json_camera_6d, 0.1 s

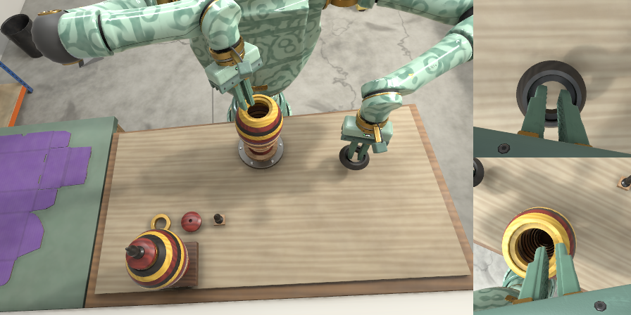R 22 -129 668, 29 62 73, -78 60 -20, 10. L 330 -8 795, 6 61 79, -96 -17 21, 14. Base. Camera 1679, -11 -43 -90
{"right": {"position": [0.022, -0.129, 0.668], "rotation": [0.558, 0.511, -0.654, -0.777, 0.598, -0.196], "gripper": 0.010}, "left": {"position": [0.330, -0.008, 0.795], "rotation": [-0.264, 0.775, -0.574, -0.963, -0.174, 0.208], "gripper": 0.014}, "base": [0.000, 0.000, 0.000]}

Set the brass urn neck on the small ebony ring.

{"right": {"position": [-0.016, -0.102, 0.650], "rotation": [0.564, 0.516, -0.645, -0.774, 0.602, -0.195], "gripper": 0.010}, "left": {"position": [0.303, -0.028, 0.765], "rotation": [-0.291, 0.771, -0.566, -0.955, -0.197, 0.223], "gripper": 0.018}, "base": [0.000, 0.000, 0.000]}
